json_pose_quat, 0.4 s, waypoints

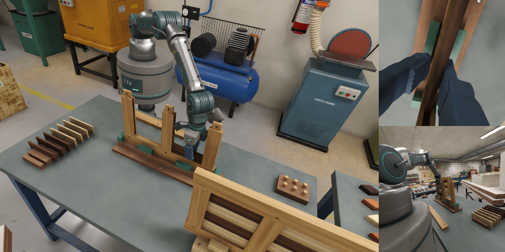R 529 546 888, 0 0 -100, -100 4 0, 17. Base. Camera 1137 716 1535, -74 -24 -63, -39 92 10
{"arm": {"position": [0.529, 0.546, 0.888], "rotation": [0.002, 0.691, -0.723, -0.001], "gripper": 0.017}, "base": [0.000, 0.000, 0.000]}

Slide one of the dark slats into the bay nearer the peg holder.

{"arm": {"position": [0.528, 0.546, 0.912], "rotation": [0.001, 0.691, -0.723, -0.001], "gripper": 0.014}}
